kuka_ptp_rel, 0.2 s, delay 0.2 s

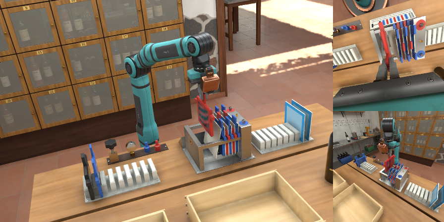R joints -33 -4 77 0 107 21, 497 279 1210, 0 0 -100, -20 98 0, 8. Base. Camera 1771 101 1829, -89 1 -46, 7 99 -12

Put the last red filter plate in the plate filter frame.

PTP_REL {A1 0.08, A2 -0.75, A3 3.18, A4 0.00, A5 -2.43, A6 -0.08}
GRIP(0.1)
